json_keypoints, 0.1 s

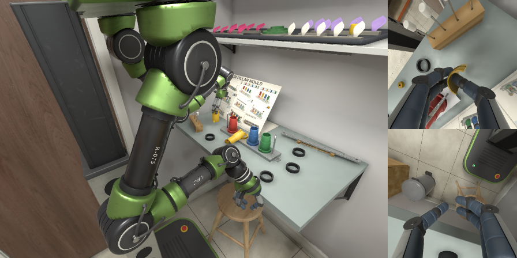R 271 -270 860, 10 -3 -99, -46 89 -7, 13, tips 0 -16 146, 12 14 147, -12 14 147. L 542 276 966, -40 -1 -91, 73 60 -33, 0, tips 0 6 144, 12 -6 147, -12 -6 147. Base. Camera -102 -568 1484, 42 74 -52, 84 -53 -8
{"right": {"points": [259.2, -266.9, 979.8, 278.7, -284.7, 861.6, 263.7, -255.4, 859.3], "thumb": [0.0, -15.9, 145.7], "index": [11.5, 14.1, 146.8], "middle": [-11.5, 14.2, 146.5]}, "left": {"points": [590.6, 277.2, 1075.3, 549.4, 282.2, 962.3, 534.8, 270.3, 968.8], "thumb": [0.0, 5.7, 144.0], "index": [11.5, -6.3, 146.6], "middle": [-11.5, -6.3, 147.1]}, "base": [0.0, 0.0, 0.000]}

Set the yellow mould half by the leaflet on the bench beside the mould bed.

{"right": {"points": [259.0, -267.0, 979.7, 278.5, -284.7, 861.5, 263.7, -255.7, 859.2], "thumb": [0.0, -15.8, 145.8], "index": [11.5, 14.0, 146.4], "middle": [-11.5, 14.3, 146.5]}, "left": {"points": [590.2, 285.5, 1064.6, 542.1, 288.9, 954.3, 528.1, 276.8, 961.9], "thumb": [0.0, -1.8, 140.8], "index": [11.5, 4.9, 141.1], "middle": [-11.5, 8.4, 139.3]}, "base": [-0.1, 0.0, 0.000]}
